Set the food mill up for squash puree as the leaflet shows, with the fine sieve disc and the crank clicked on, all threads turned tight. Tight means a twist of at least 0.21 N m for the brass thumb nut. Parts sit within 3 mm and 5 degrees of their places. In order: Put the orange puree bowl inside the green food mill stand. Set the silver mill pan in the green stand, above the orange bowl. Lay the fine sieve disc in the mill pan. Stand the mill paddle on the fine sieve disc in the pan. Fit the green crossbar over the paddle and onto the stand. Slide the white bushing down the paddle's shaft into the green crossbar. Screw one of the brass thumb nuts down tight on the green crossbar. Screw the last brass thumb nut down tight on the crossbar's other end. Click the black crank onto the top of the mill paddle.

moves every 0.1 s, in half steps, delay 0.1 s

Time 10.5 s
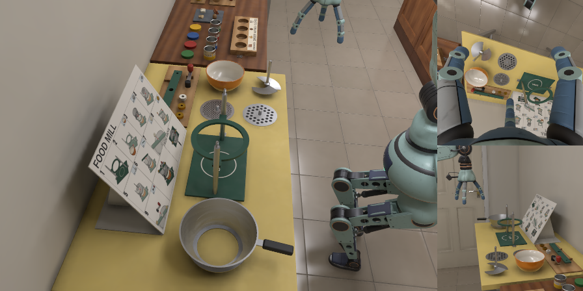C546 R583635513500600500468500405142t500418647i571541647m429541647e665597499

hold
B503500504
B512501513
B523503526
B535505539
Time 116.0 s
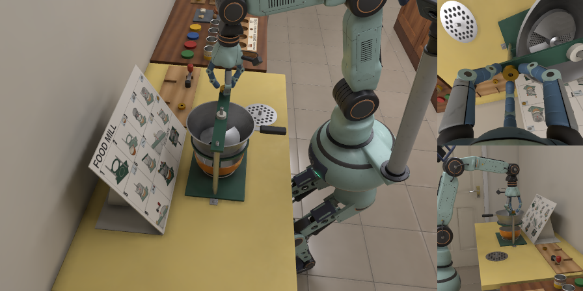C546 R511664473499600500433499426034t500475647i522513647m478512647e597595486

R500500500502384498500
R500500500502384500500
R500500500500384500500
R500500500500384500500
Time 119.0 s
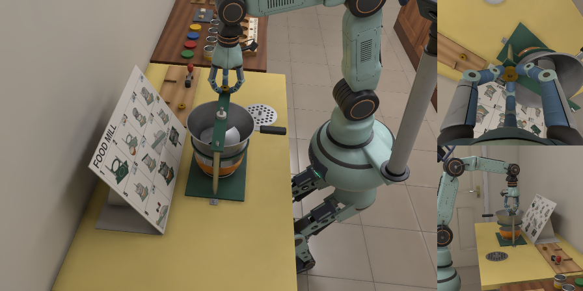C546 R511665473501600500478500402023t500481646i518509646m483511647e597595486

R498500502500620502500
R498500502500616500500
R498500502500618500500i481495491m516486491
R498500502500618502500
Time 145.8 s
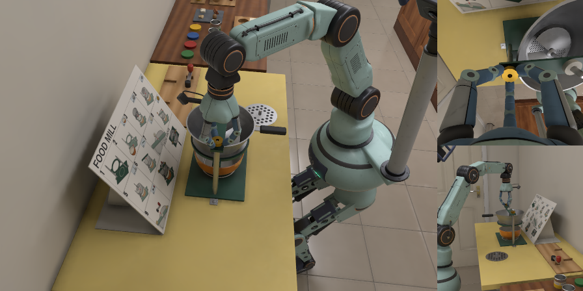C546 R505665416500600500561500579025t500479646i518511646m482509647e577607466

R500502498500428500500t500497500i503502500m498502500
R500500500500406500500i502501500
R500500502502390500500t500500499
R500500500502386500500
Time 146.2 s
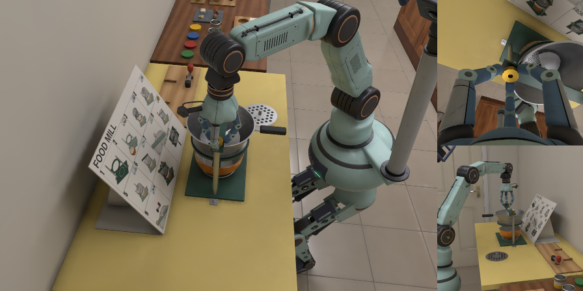C546 R505665416500600500499500600031t500476646i521512646m480511647e577607466

R500500500500384500500t500499500i501501500m498501500
R500500500500384500500
R500500500500384500500t500498501
R500500500502384500500i501500500
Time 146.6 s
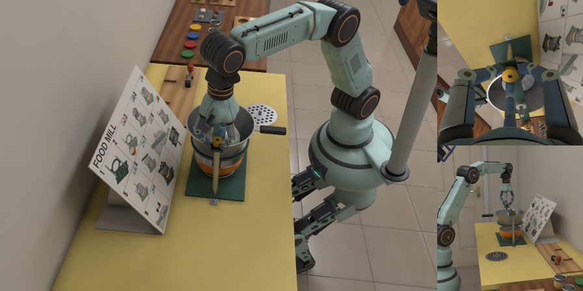C546 R506665416500600500422500563033t500476646i521513647m479512647e577607466

R500500500502382500500
R500500500500384500500
R500500500500386500500
R500500500502384500500
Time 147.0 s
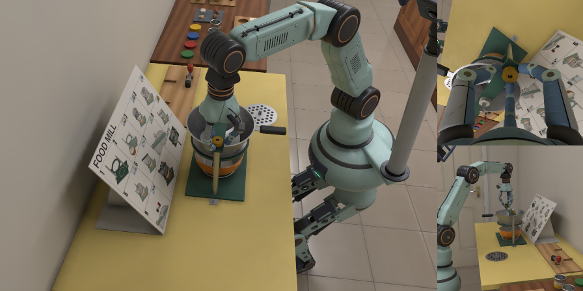C546 R505665416500600499402499480034t500475646i522513647m478512647e577607466

R500500500502382500500
R500500500500384500500
R500500500500384500500
R500500500502384500500
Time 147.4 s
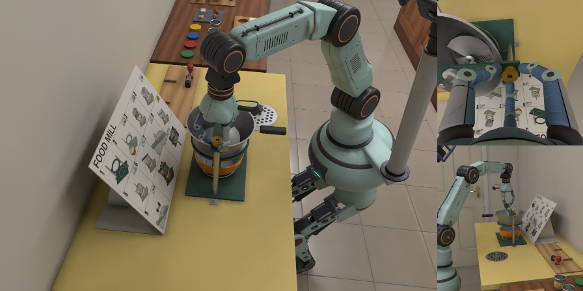C546 R505665416500600499453499412034t500475646i522512647m478512647e577607466

R500500500502384500500
R500500500502384500500
R500500500502384500500
R500500500500384500500
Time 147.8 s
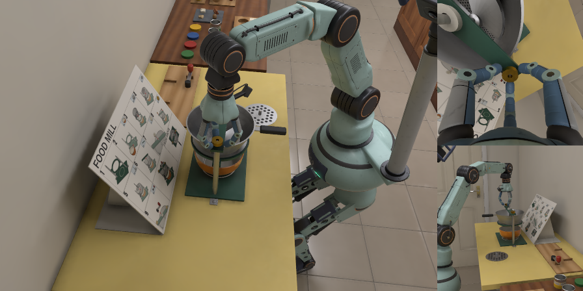C546 R505665416500600500540500408034t500475646i522512647m478512647e577607466

R500500500500386500500
R500500500502384500500
R500500500502384500500
R500500500500384500500
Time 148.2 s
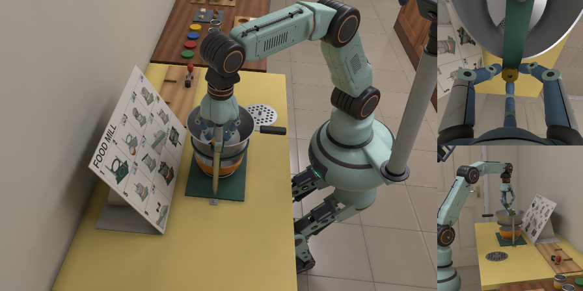C546 R505665416500600500596500471034t500475646i522512647m478512647e577607466

R500500500500388500500
R500500500500410500500
R500500500500436500500
R500500500500468500500
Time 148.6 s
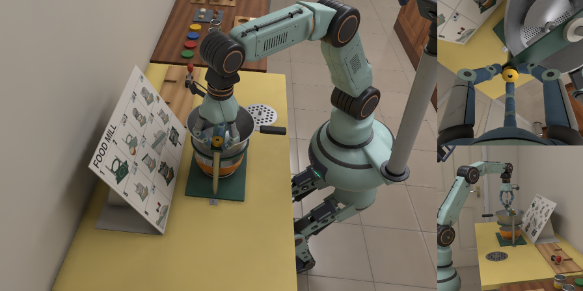C546 R505665416500600500593500538034t500475646i522512647m478512647e577607466

hold
hold
R500498500500504500500t500504501i496498500m505497500
R500496500502510500500
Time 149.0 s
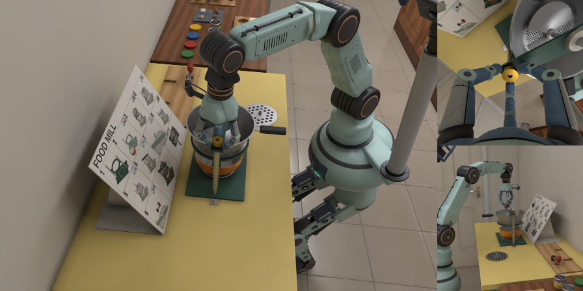C546 R505665416500600500591500541033t500476646i521512647m479512647e577607466

R500498500502518500500t500505500i496498500m505497500
R500500500500526500500t500506500i496498500
R500500502500542502500t500501499i498499500m501500499
R500500502500562502500t500506497i493497497m508496496
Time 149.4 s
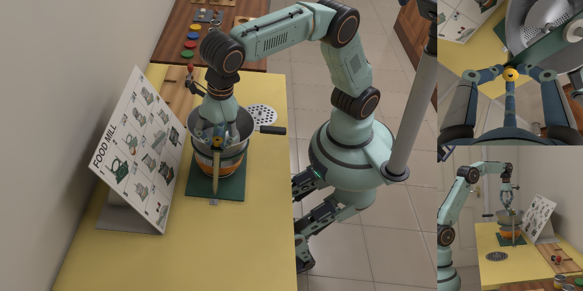C546 R505665416499600500598500521026t500479648i518510647m482511648e577607466

R502500500498586500500t500510495i488494494m514492493
R500500500498606500500t500513494i484492491m517488490
R500500500500618500500t500511495i486494493m514489492
R500500500500616500500t500512495i484494492m516488491
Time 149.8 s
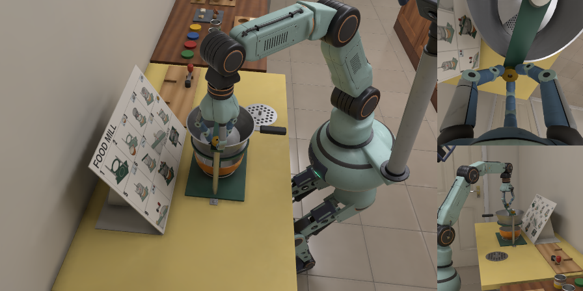C546 R505665416500600500586501448023t500481646i517508646m484511647e577607466

R500498500498618500500
R500498500498616500500
R500500500500618500500i483494492m516487491
R500500500500616500500
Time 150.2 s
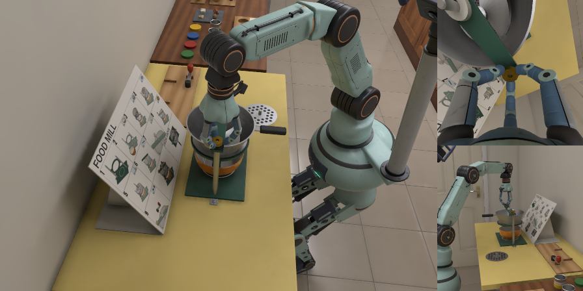C546 R506665416500600500513500401023t500481646i517509646m484511647e577607466

R500500500500616500500
R500500500498618500500
R500498500498616502500
R500498502500618500500
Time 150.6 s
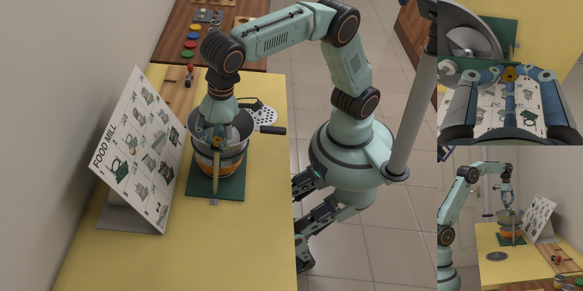C546 R506665416499600500432500426023t500481646i517509646m483510647e577607466

R498500502500620500500
R498500502498618500500i483495492m517487490
R500498502498618502500
R500500502500618500500
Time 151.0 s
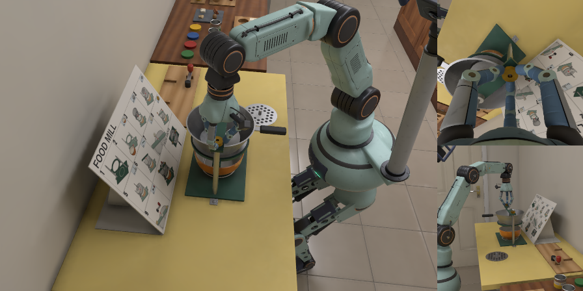C546 R505665416500600500400500506023t500481646i517509646m483510647e577607466

R500500502500620500500
R500500502500620502500
R500500502498616502500m516487490
R500500502498616500500
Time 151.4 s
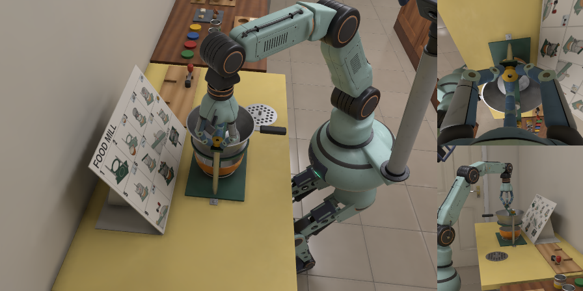C546 R505665416500600500443500582023t500481646i517509646m483510647e577607466

R502500502500618500500
R502500500500618500500
R502500500500616502500
R502500500500614502500
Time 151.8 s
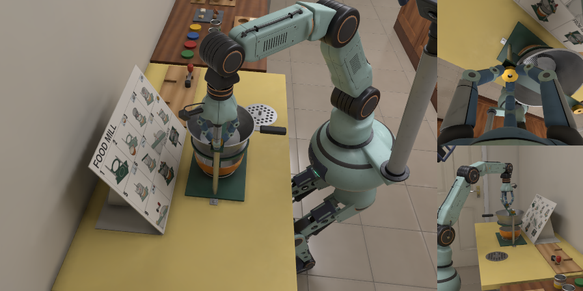C546 R505665416500600500527500596023t500481646i517509646m483510647e577607466

R502500500500590500500
R502500500498558500500
R502498500500530500500i483496492m516487490
hold
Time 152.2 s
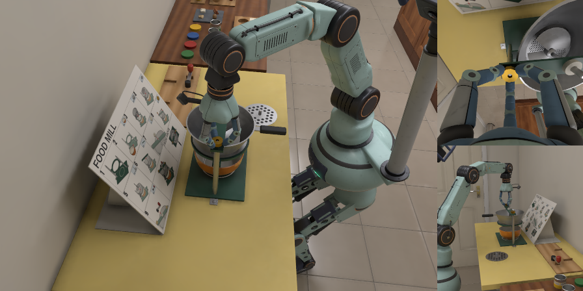C546 R505665416500600500569500572023t500480647i517509646m483510647e577607466

hold
R502500500500486500500t500510496i487496494m512490493
R502500500500470500500t500503499i496499498m504496498
R502500500500448500500t500499500i501500500m500501500
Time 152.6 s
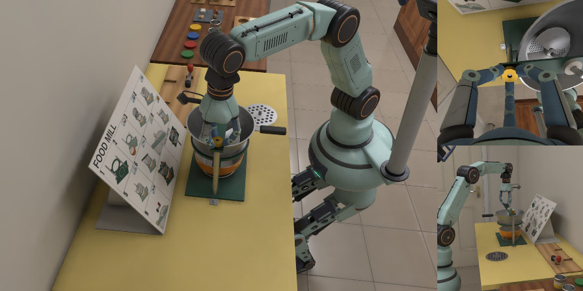C546 R505665416500600500562500578024t500480647i516510646m482509647e577607466

R502500498500426500500t500497500i503501500m498502500
R502500498502404500500t500496500i504502500m497503500
R500500500502390500500
R498500500500384498500
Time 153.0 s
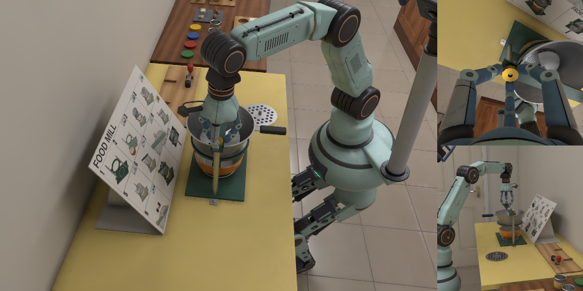C546 R506665416499600500499500600032t500476647i520512646m479512647e577607466

R498500500500384498500m498501500
R500500500502384500500
R502500500502382500500i501501500
R500500500500382500500
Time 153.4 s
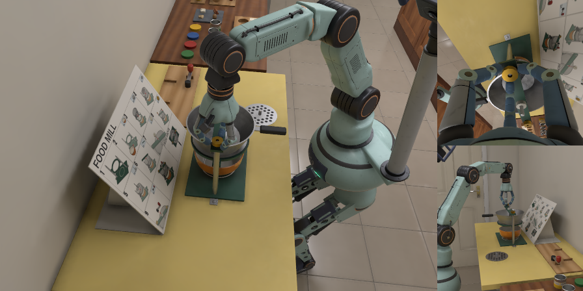C546 R506665416499600501422499562034t500475647i521512646m478513647e577607466

R500500500500384498500
R500500502502384498500
R500500500500382500500m500500499
R500500500500384500500
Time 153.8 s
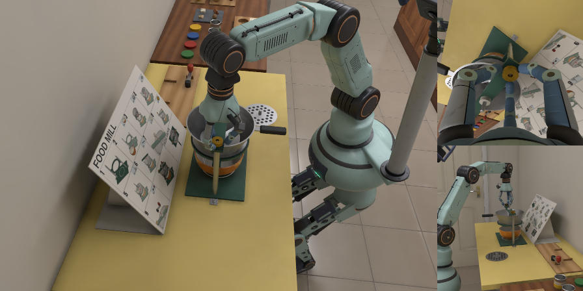C546 R506665416500600500402500479035t500475647i522513646m478513647e577607466

R500500500502382500500
R500500500502384500500
R500500500500384498500
R500500500500384498500
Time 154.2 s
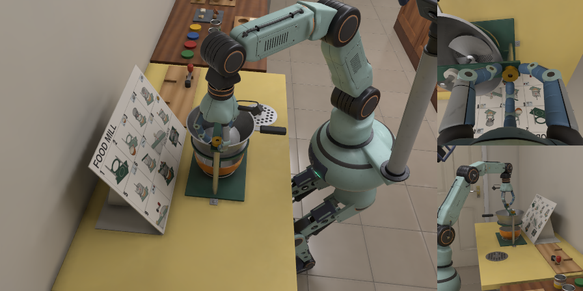C546 R506665416500600500453500412035t500475647i522513646m478513646e577607466

R500500500502382500500
R500500500502382500500
R500500500500384500500
R500500500500384500500
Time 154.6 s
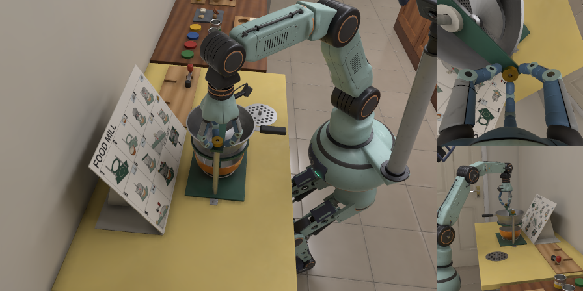C546 R506665416500600500539500408035t500475647i522513646m478513646e577607466

R500500500502382500500
R500500500502382500500
R500500500500384500500
R500500500500384500500
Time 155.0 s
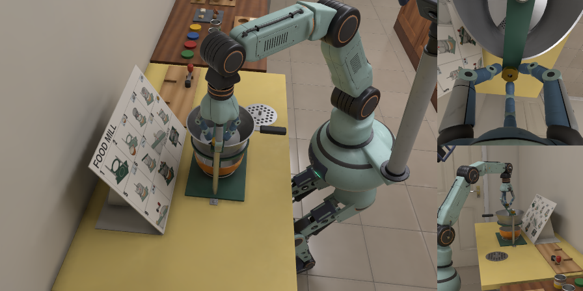C546 R506665416500600500596500472035t500475647i522513646m478513646e577607466

R500500500502388500500
R500500500502410500500
R500500500500438500500
R500500500500468500500
